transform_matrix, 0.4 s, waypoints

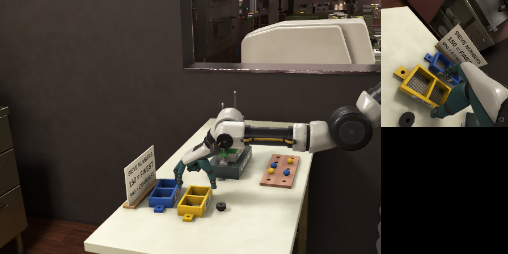R 638 -213 825, 0 -14 -99, 100 -2 0, 89, tips 15 -5 124, 24 99 126, 6 98 126, -10 41 66, -22 39 59. Base. Camera 340 911 1375, 25 -92 -31, -97 -25 -5
matrix: 0.016 1.000 -0.001 0.638 0.990 -0.016 -0.138 -0.213 -0.138 0.001 -0.990 0.825; gripper: 0.089; thumb: 0.015 -0.005 0.124; index: 0.024 0.099 0.126; middle: 0.006 0.098 0.126; ring: -0.010 0.041 0.066; little: -0.022 0.039 0.059
base: 0.000 0.000 0.000

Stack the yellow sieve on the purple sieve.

matrix: 0.016 1.000 -0.002 0.639 0.990 -0.016 -0.137 -0.214 -0.137 0.000 -0.991 0.809; gripper: 0.086; thumb: 0.015 0.000 0.125; index: 0.024 0.097 0.126; middle: 0.006 0.096 0.126; ring: -0.010 0.041 0.065; little: -0.021 0.039 0.060
